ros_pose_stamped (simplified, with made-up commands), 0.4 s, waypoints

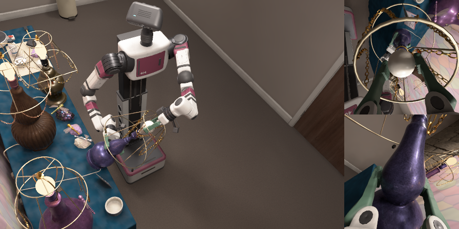R 398 -368 172, 95 -27 13, -29 -67 68, 87. L 464 -207 360, -29 -61 -74, 59 -72 37, 57. Camera 1119 -651 1460, -47 41 -78, 53 84 12
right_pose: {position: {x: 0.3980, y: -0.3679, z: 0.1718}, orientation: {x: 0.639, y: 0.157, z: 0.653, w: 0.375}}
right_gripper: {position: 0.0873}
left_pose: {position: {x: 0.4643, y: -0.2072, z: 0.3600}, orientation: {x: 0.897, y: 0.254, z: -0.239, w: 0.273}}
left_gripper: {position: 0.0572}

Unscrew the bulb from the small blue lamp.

right_pose: {position: {x: 0.3963, y: -0.3661, z: 0.1757}, orientation: {x: 0.636, y: 0.156, z: 0.657, w: 0.372}}
right_gripper: {position: 0.0776}
left_pose: {position: {x: 0.4636, y: -0.2044, z: 0.3616}, orientation: {x: 0.678, y: 0.636, z: -0.342, w: 0.137}}
left_gripper: {position: 0.0495}
